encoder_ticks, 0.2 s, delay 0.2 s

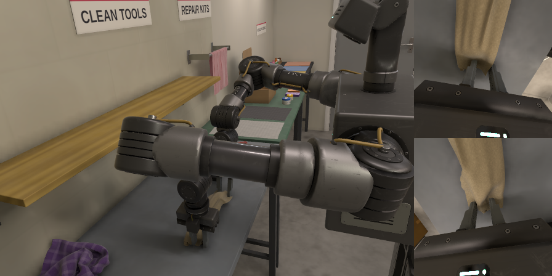R joints 100 21 -120 109 -57 -2 -95, 485 -142 15, 4 9 -100, 100 1 4, 27. L joints 102 17 -123 113 -53 -4 -87, 467 124 14, 6 -9 -99, -100 -2 -6, 26. Torso joints 735. Base. Camera 128 759 637, 38 -84 -38, -92 -38 -8
3183,2286,685,3289,1399,2031,967,27,3209,2245,643,3336,1443,2002,1057,26,735,0,0,2048

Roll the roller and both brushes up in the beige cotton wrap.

3178,2288,684,3289,1402,2031,965,22,3207,2241,642,3329,1441,2007,1055,22,735,0,0,2048
